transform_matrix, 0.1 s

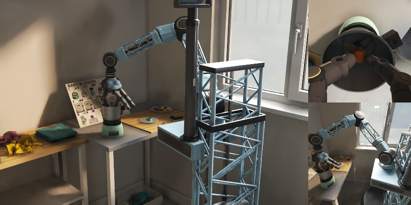R 598 290 182, 0 -1 -100, -81 -59 1, 13, tips 0 -19 176, 30 125 157, 0 17 178, -30 125 157. Base. Camera -1301 1128 776, 83 -49 -27, -51 -86 0
matrix: 0.592 -0.806 -0.003 0.598 -0.806 -0.592 -0.005 0.290 0.002 0.005 -1.000 0.182; gripper: 0.013; thumb: 0.000 -0.019 0.176; index: 0.030 0.125 0.157; middle: 0.000 0.017 0.178; ring: -0.030 0.125 0.157
base: 0.000 0.000 0.000

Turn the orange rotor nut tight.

matrix: 0.717 -0.697 -0.002 0.598 -0.697 -0.717 -0.006 0.290 0.002 0.005 -1.000 0.179; thumb: 0.000 -0.019 0.175
